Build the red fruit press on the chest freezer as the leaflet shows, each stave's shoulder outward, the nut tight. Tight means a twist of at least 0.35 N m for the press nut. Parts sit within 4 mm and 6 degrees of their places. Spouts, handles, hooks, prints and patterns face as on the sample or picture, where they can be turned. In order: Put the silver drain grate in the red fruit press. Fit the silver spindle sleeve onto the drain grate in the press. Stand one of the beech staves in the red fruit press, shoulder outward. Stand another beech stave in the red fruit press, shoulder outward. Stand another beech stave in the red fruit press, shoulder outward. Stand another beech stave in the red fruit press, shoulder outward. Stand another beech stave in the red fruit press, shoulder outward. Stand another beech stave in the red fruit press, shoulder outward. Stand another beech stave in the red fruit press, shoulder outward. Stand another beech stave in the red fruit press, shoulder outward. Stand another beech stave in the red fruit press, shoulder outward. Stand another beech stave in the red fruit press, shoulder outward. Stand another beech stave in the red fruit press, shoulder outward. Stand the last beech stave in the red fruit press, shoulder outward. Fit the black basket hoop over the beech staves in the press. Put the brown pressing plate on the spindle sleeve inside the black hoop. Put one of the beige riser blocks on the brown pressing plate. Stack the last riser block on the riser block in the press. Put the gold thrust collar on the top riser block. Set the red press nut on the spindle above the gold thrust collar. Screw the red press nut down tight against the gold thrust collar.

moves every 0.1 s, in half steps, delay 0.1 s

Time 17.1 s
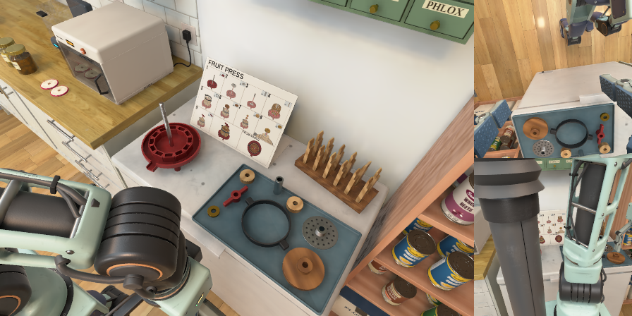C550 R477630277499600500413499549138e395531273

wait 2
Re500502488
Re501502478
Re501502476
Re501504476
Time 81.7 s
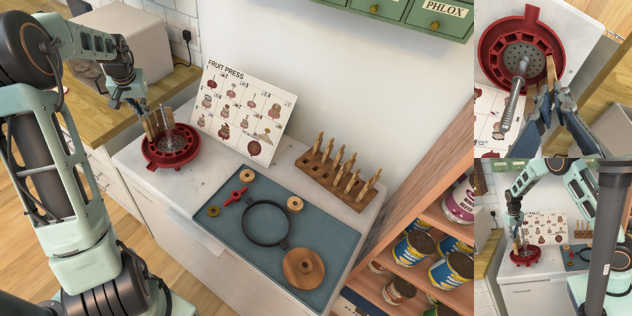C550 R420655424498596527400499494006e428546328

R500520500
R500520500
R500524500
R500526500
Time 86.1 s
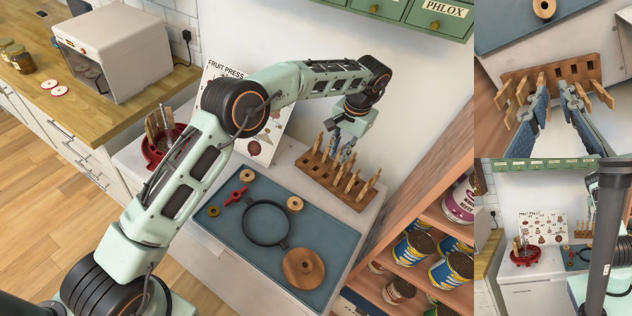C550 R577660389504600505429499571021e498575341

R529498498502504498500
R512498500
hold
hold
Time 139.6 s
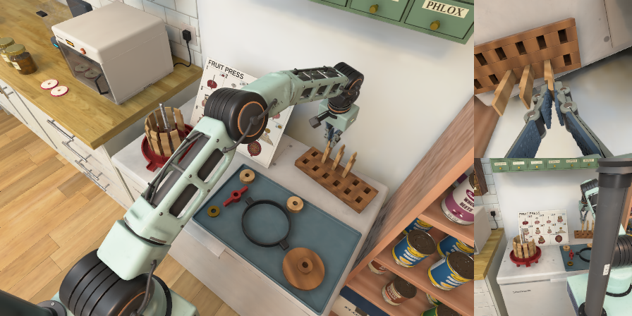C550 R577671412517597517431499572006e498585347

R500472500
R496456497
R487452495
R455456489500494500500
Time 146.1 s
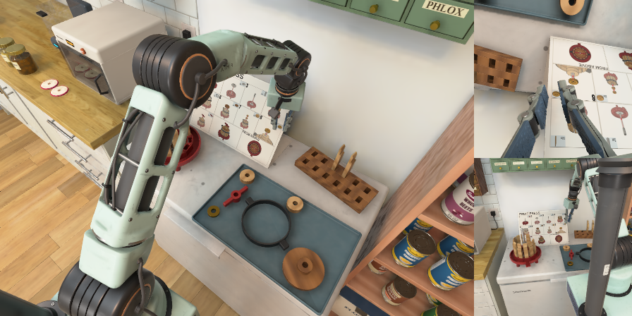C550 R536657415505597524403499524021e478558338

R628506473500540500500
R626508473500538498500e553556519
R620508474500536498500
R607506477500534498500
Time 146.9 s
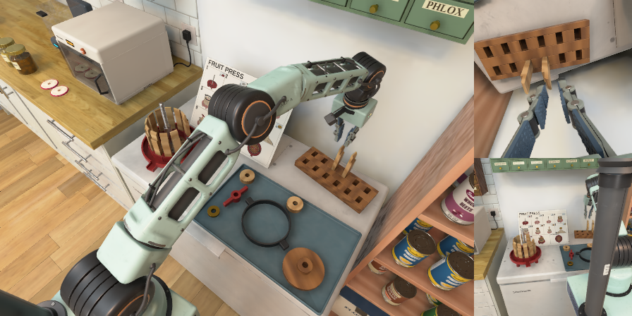C550 R583660405515597518427499568021e501581342

hold
R500500500500502500500
R500500502
R500500502500500500500
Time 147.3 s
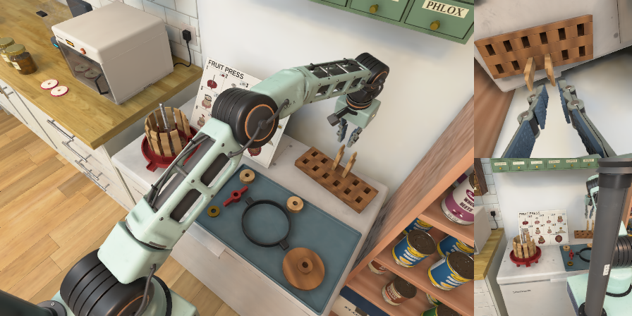C550 R584660404516597518427499569021e502582341

hold
R500506500
R500520500
R498532500
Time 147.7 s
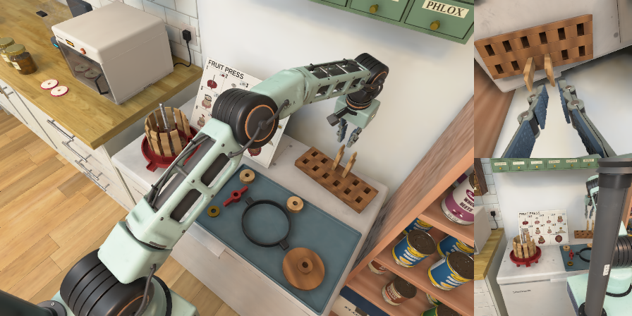C550 R584661404516597518428499569021e502582342

R498540500
R500538500
R500534500
R500522500
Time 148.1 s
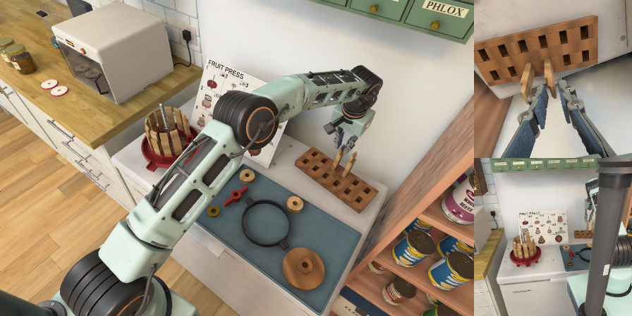C550 R584669404516597517427499569021e502584342

R500510500
hold
R500500500500500500480
hold
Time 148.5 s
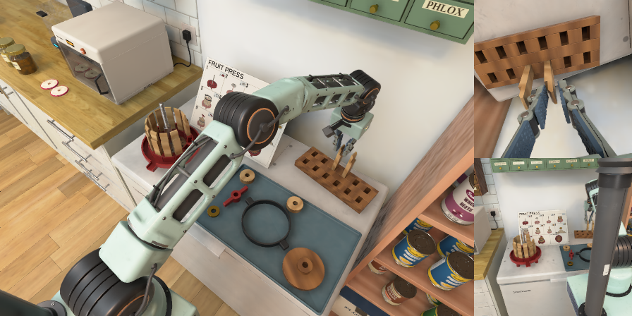C550 R584671404516597518427499569021e503585343

hold
hold
hold
hold
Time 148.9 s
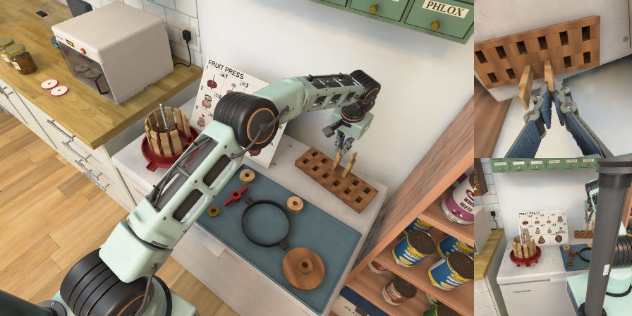C550 R584671404516597518427499569007e503585343

hold
hold
R500484500
R500470500
R496460499
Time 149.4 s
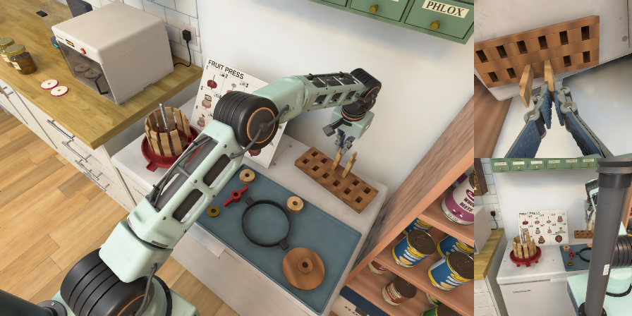C550 R584669404516597518427499569006e502584343

R484460499
R454466497
R424474493500498500500
R396480491500496500500
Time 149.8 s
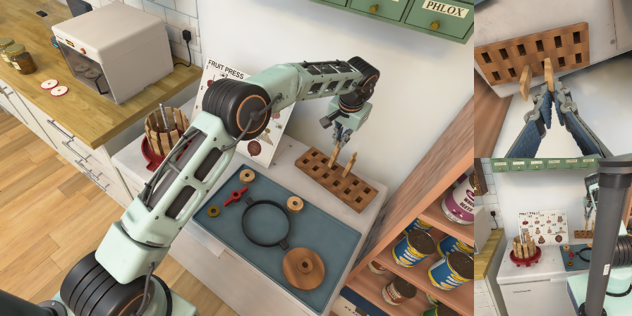C550 R577661404516597518427499569006e498577342

R382486488498494500500
R375492491498492502500e416432483
R376494495497492504500e422444482
R377492501498492502500e429452479
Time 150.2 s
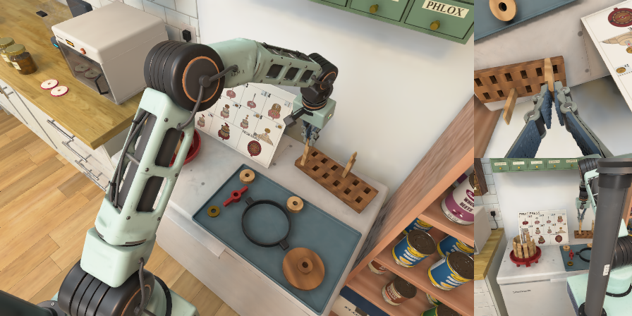C550 R551658402516597519424500565006e480559338

R376492507498490502500e431458476
R377492511500490502500e435466476
R378492516500492502500
R378492518498492502500
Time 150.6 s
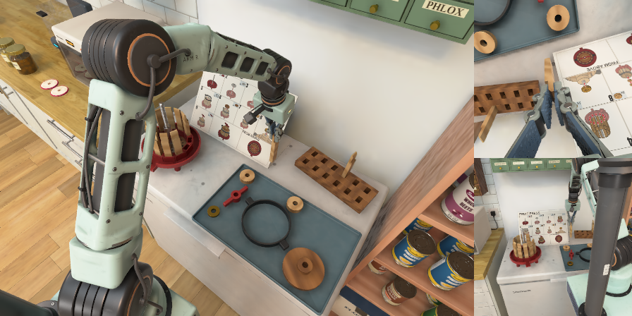C550 R524657404514597520420500559006e464549333

R378492520498492502500
R378492520500492502500
R379490520500490500500
R377490522500490500500
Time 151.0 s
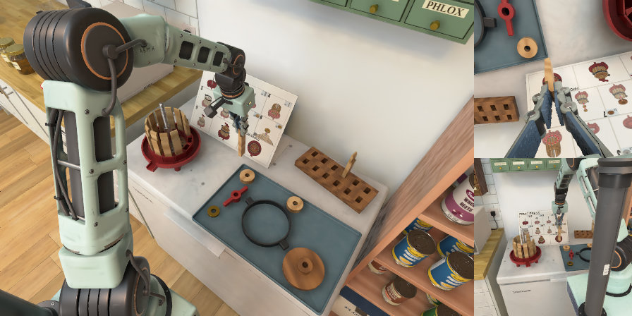C550 R497655409513597520416500554006e452545329

R377492522500492502500
R378494520500492502500
R379494520500492500500
R386496519500492500500
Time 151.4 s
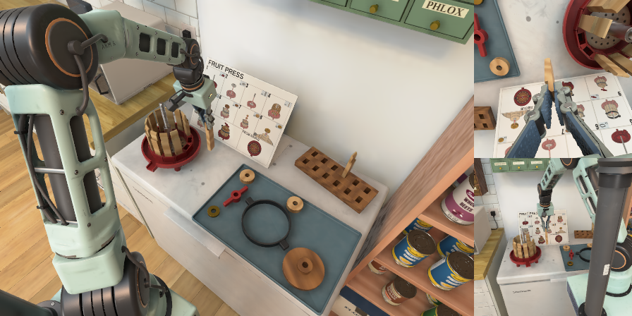C550 R471653414512597521413500549006e442543326

R405502517500492502500
R436508511
R464510507502496502500
R483508503
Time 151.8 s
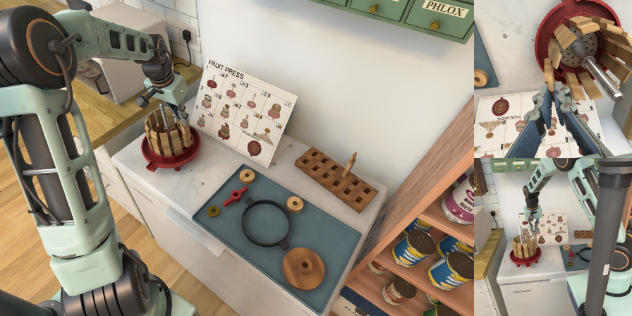C550 R453654417511597521411500545006e435544326

R496502501500500500500
R500500500
hold
hold
hold
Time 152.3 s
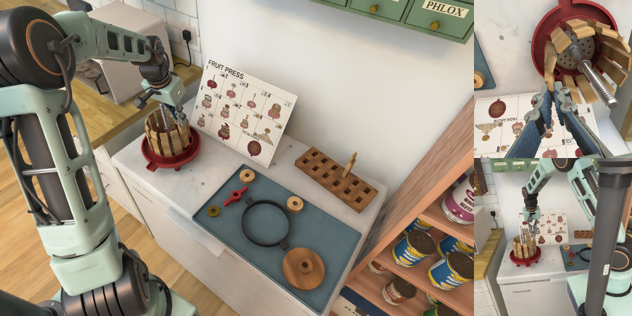C550 R452654417511597521410500544006e434544326

R500510500e491504504
R500518500
R500522502
R502520502
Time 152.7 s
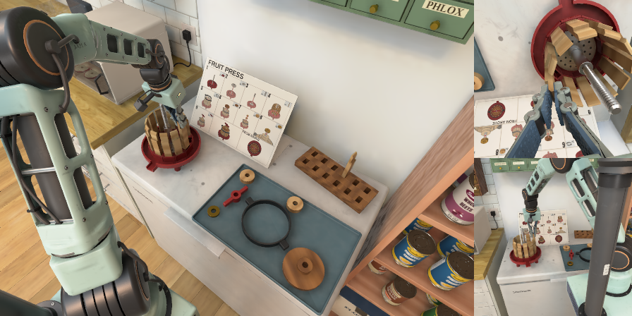C550 R451657417511597521410500544006e433545327

R502522500
R500524500
R500524500
R498522498
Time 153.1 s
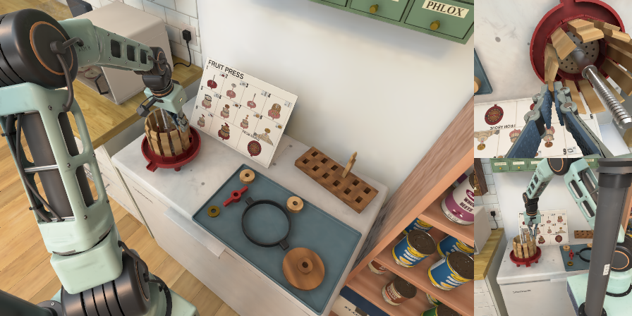C550 R452662418511597521410500544006e432547329

R500512500
R500504500
hold
hold
R500500500
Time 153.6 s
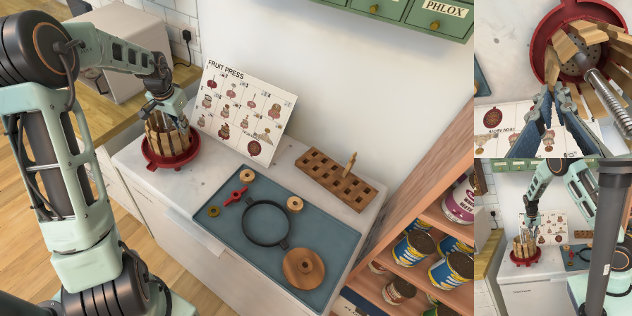C550 R452664418511597521410500544006e432547331

hold
hold
hold
R500500500500500500514
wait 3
